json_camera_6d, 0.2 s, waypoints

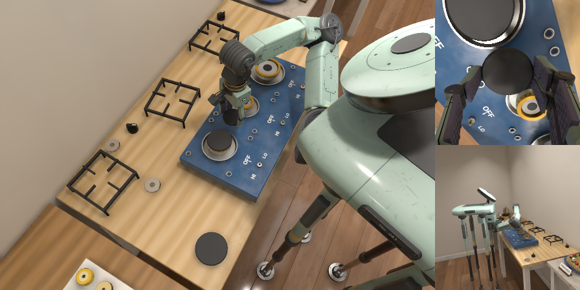R 49 -95 1022, 0 50 87, -57 -71 41, 62. Base. Camera 983, 0 -50 -87
{"arm": {"position": [0.049, -0.095, 1.022], "rotation": [-0.824, 0.490, -0.284, -0.566, -0.713, 0.413], "gripper": 0.062}, "base": [0.000, 0.000, 0.000]}

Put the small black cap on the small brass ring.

{"arm": {"position": [0.077, -0.137, 1.051], "rotation": [-0.825, 0.493, -0.277, -0.566, -0.714, 0.413], "gripper": 0.057}, "base": [0.000, 0.000, 0.000]}
